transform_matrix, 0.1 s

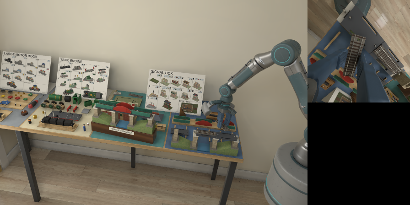R 437 289 148, -2 1 -100, -14 99 1, 30. Base. Camera -775 1023 1102, 83 -21 -52, -22 -98 5
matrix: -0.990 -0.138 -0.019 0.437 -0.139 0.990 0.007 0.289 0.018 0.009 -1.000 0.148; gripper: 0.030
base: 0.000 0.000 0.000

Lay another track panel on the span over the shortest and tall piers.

matrix: -0.885 -0.463 -0.050 0.410 -0.464 0.886 0.018 0.285 0.036 0.039 -0.999 0.155; gripper: 0.000
